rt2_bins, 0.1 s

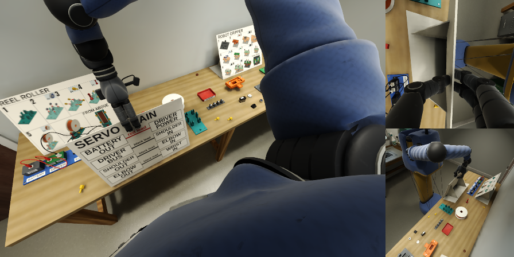R 515 -7 1121, -31 0 -95, -95 0 31, 0, tips 0 -8 175, 15 10 177, -15 12 177. Base. Camera 119 -41 1555, 50 -29 -82, -50 -87 0

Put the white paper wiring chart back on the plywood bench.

0 139 128 125 128 128 128 255 128 128 128 128 128 128 128 128 128 128 128 128
